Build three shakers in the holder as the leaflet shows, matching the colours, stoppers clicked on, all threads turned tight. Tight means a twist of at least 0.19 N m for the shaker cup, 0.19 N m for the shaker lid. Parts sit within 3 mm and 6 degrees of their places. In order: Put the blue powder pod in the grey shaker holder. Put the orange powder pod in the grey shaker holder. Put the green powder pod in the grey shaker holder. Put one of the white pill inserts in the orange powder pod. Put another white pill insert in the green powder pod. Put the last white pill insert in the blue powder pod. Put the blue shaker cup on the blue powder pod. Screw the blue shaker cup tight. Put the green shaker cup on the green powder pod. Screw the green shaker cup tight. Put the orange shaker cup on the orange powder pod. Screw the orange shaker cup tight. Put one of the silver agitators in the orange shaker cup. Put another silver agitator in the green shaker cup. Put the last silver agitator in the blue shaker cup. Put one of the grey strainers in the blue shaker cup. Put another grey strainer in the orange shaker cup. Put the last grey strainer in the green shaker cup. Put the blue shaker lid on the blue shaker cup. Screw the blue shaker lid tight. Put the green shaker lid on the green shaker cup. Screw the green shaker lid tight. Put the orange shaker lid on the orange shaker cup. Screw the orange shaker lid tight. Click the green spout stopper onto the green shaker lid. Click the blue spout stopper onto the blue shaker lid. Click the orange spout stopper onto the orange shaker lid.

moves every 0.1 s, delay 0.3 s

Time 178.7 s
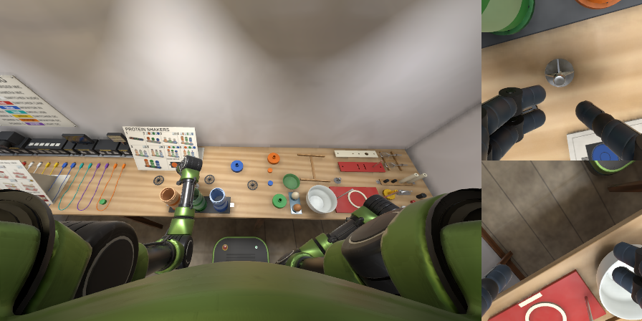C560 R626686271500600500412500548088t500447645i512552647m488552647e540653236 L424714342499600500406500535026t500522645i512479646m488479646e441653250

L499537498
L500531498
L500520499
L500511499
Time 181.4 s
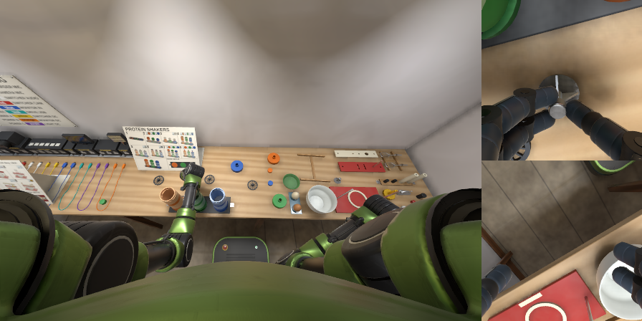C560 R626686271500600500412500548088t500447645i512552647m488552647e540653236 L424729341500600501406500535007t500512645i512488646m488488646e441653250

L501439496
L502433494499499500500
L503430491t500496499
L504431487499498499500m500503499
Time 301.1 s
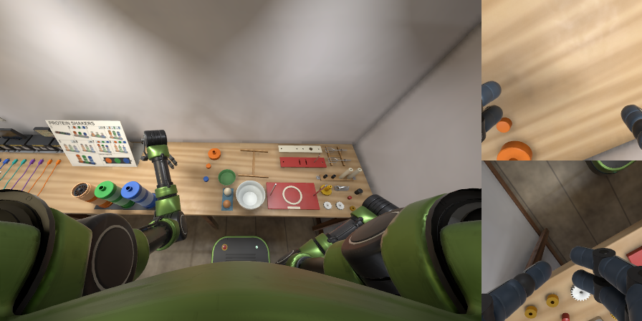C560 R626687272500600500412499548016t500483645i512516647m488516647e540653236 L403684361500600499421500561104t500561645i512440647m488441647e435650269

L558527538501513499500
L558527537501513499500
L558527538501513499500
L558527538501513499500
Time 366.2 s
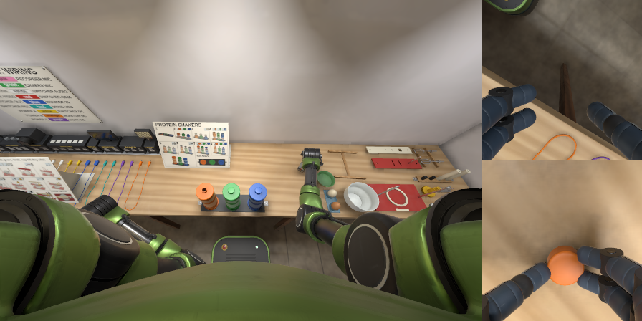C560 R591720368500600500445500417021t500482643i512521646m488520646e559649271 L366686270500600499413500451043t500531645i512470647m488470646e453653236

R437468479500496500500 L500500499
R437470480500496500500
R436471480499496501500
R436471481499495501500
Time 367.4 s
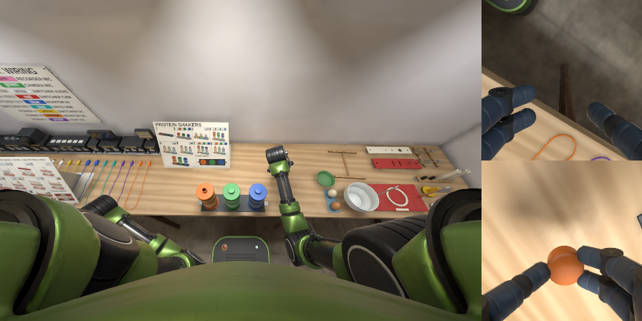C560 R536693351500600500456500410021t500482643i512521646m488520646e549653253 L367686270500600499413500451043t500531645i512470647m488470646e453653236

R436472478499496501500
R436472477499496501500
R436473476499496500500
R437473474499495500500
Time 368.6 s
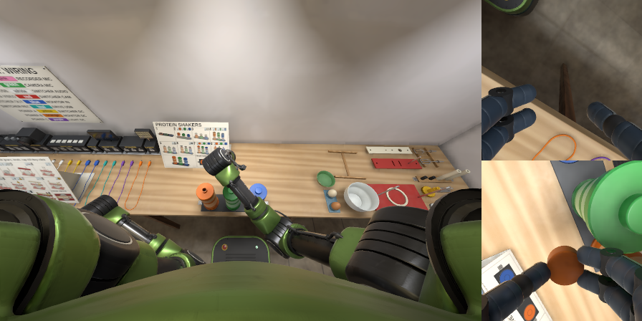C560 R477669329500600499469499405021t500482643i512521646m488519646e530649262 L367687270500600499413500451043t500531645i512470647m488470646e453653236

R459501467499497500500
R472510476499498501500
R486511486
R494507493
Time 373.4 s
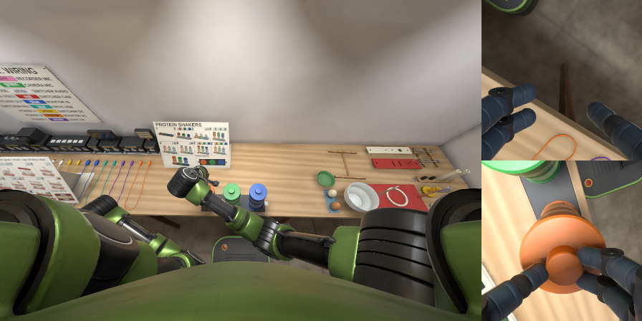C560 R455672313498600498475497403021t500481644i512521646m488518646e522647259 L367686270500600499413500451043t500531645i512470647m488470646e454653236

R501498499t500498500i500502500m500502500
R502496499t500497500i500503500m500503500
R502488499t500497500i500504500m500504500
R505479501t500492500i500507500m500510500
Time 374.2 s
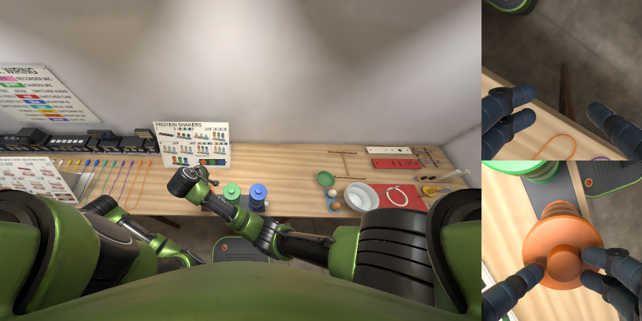C560 R455669313498600498475498403036t500473644i512528646m488526646e522647260 L367687270500600499413500451043t500531645i512470647m488470646e454653236

R568492529500517499500
R571496526500518499500
R574499521500519499500
R575501516500520499500
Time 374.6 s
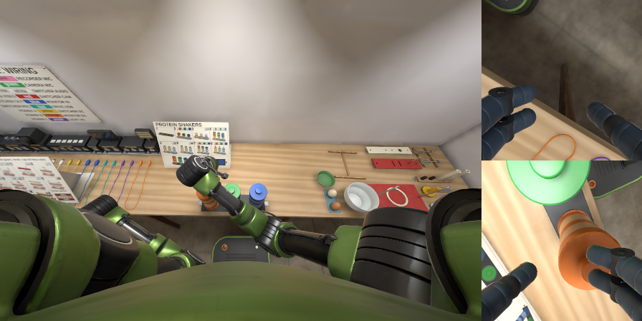C560 R469663321497600498463498407043t500469645i512529646m488530646e527648262 L367687270500600499413500451043t500531645i512470647m488470646e454653236

R576502509500521499500
R577503503500522499500
R577503496501522499500
R577503491502521499500
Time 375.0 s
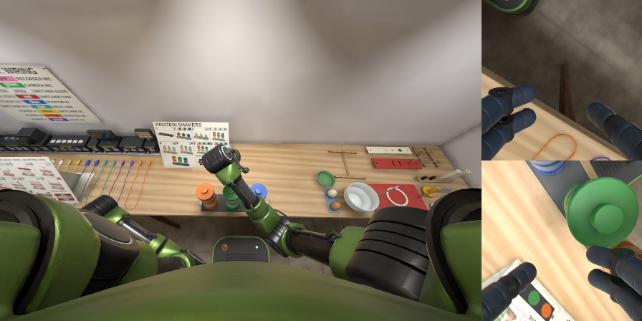C560 R494663329497600498442497418043t500469645i512529646m488530646e536651261 L367687270501600500413500451043t500531645i512470647m488470646e453653236

R576504484502521498500
R574504479502521498500
R573504473502521498500
R571504469501521499500
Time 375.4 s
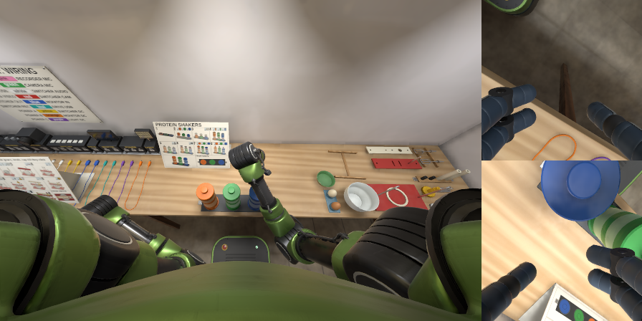C560 R515663328497600500427498432043t500469645i512529646m488530646e546653253 L367686270500600499413500451043t500531645i512470647m488470646e453653236

R570504466500522499500
R568504463499523499500
R567504461498523499500
R565504460497523499500
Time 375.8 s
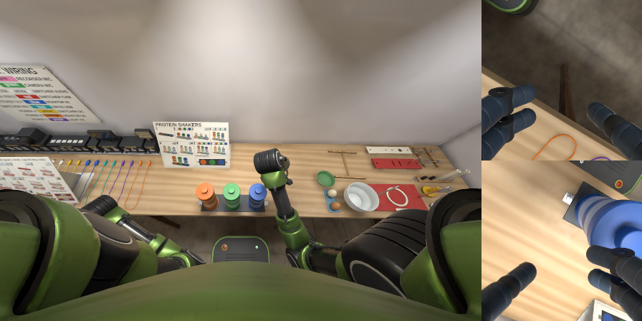C560 R538665320498600502414500450043t500469645i512529646m488530646e553654241 L366686270500600499413500451043t500531645i512470647m488470646e453653236

R565505459498523499500
R564506458499523499500
R564507457499522499500
R564507456499521499500
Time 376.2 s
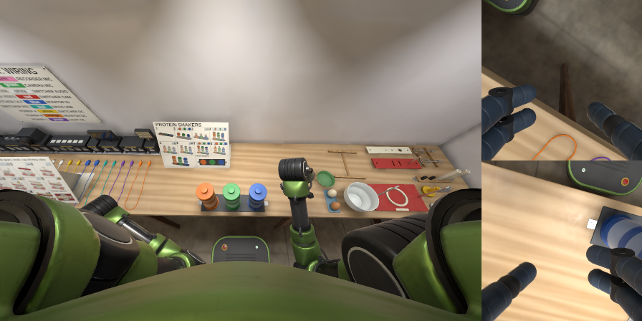C560 R558666309499600500404499472043t500469645i512529646m488530646e553652229 L366686270500600500413500451043t500531645i512470647m488470646e453653236

R564508457500521499500
R564509457500521498500
R564511459500522498500
R565512461500522498500
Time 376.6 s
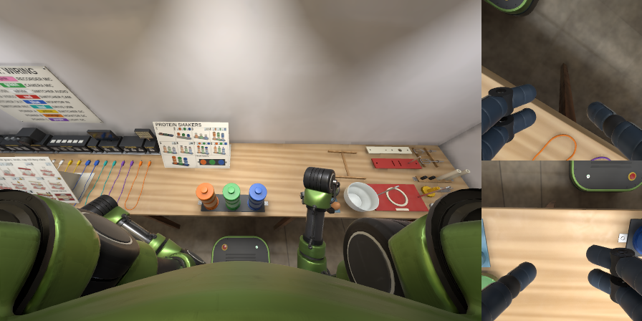C560 R578668296498600500400498496043t500469645i512529646m488530646e546650219 L366686270500600500413500451043t500531645i512470647m488470646e453653236

R567515464500522499500
R568517466499521499500
R568523469499521499500
R565528473499520498500
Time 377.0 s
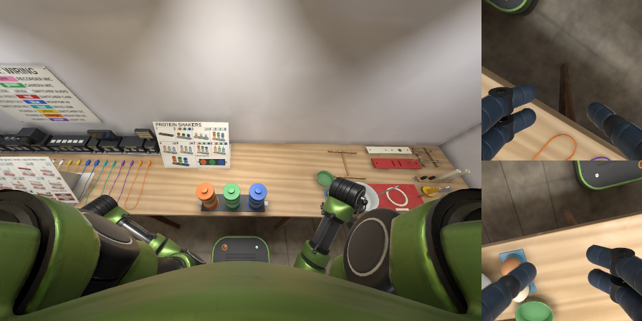C560 R598671284499600501402499519043t500469645i512529646m488530646e536650224 L367686270500600500413500451043t500531645i512470647m488470646e453653236

R554533480500516498500
R540534486500512498500
R524526492
hold
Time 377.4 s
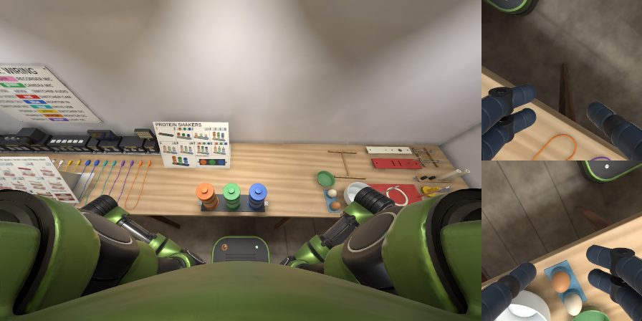C560 R620680274499600501409499542043t500469645i512529646m488530646e538652234 L366686270500600500413500451043t500531645i512470647m488470646e453653236

hold
hold
hold
hold
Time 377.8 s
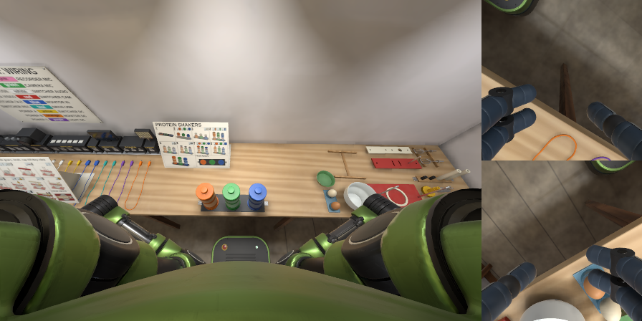C560 R626686272500600501412500547043t500469645i512529646m488530646e540653236 L366686270500600500413500451043t500531645i512470647m488470646e453653236

hold
hold
R500501500
R499501500
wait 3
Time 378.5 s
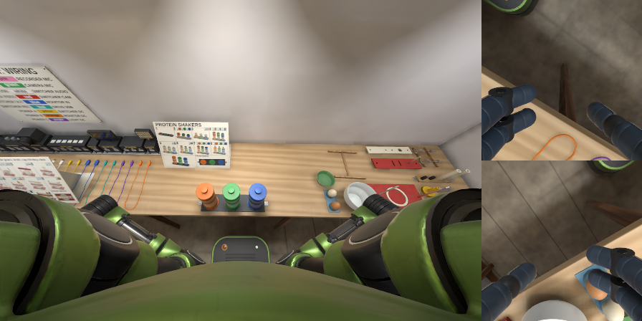C560 R626686272500600501412500547043t500469645i512529646m488530646e540653236 L366686270500600499413500451043t500531645i512470647m488470646e453653236

hold
hold
hold
hold
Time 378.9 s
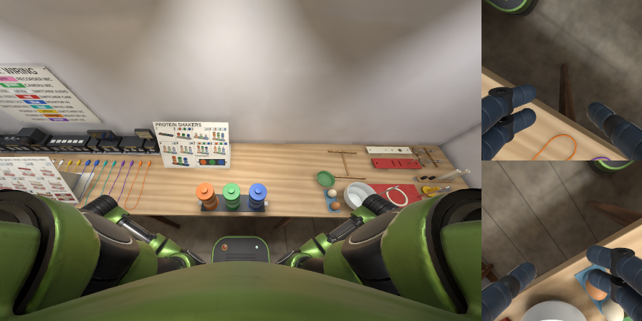C560 R626687272500600501412500547043t500469645i512529646m488530646e540653236 L366686270500600499413500451043t500531645i512470647m488470646e453653236

hold
hold
hold
hold
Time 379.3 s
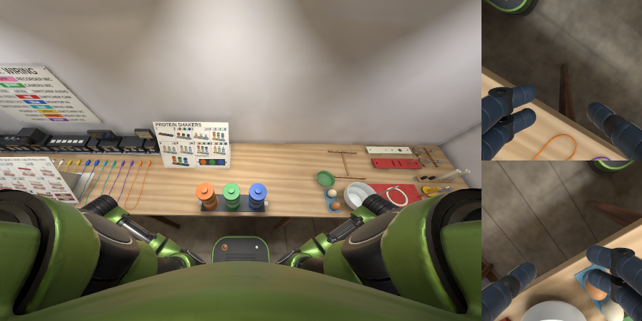C560 R626687272500600501412500547043t500469645i512529646m488530646e540653236 L366686270500600500413500451043t500531645i512470647m488470646e453653236

done
